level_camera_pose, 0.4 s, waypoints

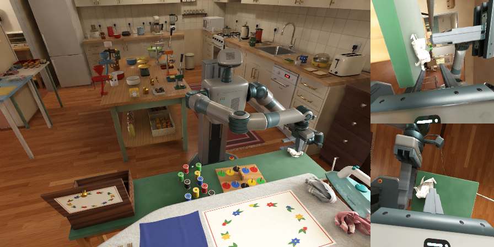R 645 787 919, 20 98 6, 29 0 -96, 0. L 589 808 992, -96 -1 -27, 1 -100 0, 50. Base. Camera 1633, -2 54 84, 100 3 0
R661697480520598506529500404000 L647702498404499473501400500050 B500500500

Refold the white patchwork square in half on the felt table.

R657696479517598505529500404000
